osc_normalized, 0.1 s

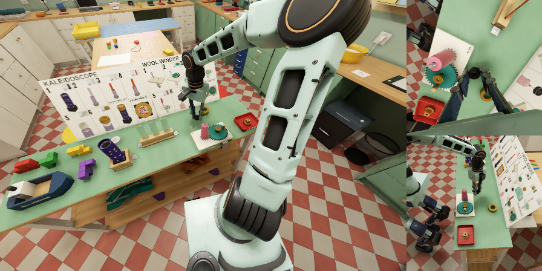R 489 48 858, 2 0 -100, 60 80 1, 28. Camera -8 120 1353, 59 -12 -80, -20 -98 0

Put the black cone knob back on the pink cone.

[-0.070, -0.019, 0.103, -0.006, 0.001, 0.265, 0.67]
